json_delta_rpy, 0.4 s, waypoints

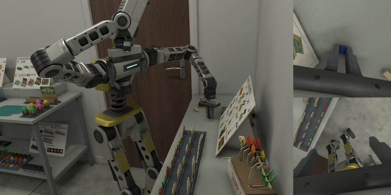R 340 -259 418, 0 0 -100, -41 -91 0, 110. L 365 360 18, 0 1 -100, -99 12 0, 15. Base. Camera 950 -854 651, -62 70 -34, 77 63 -10

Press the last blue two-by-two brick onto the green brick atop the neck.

{"right": {"position": {"x": -0.2, "y": 0.0, "z": 0.1}}, "left": {"position": {"x": -79.8, "y": 101.5, "z": 60.3}, "rotation": {"roll": -0.1, "pitch": 0.1, "yaw": 16.6}, "grip": 0.00}, "base": {"forward": 0.0, "left": -0.1, "turn_left": 0.0}}
